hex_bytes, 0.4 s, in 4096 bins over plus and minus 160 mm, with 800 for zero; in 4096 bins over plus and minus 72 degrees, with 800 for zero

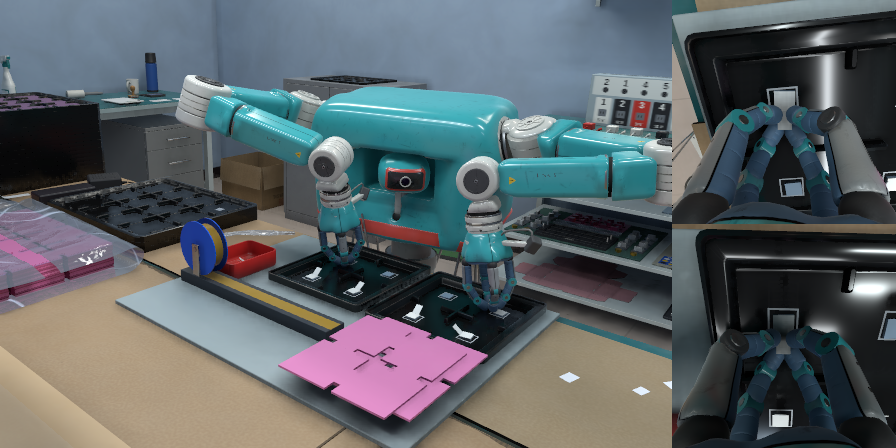R 25 444 1139, 13 98 17, 12 15 -98, 9, tips 0 -13 123, 12 0 123, 0 9 124, -8 0 124. L 274 443 945, 15 98 -14, -2 -14 -99, 8, tips 0 12 123, 11 0 124, 0 -10 124, -10 0 123. Base. Camera 1219, 1 31 95, 100 -2 0

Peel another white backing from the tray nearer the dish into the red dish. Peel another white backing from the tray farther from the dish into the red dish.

8437C8791800800800FFF8008677D47768007C48007947B88708007B884084778E800800800F188007E07F37D98007F18008087E98448007EC800800800
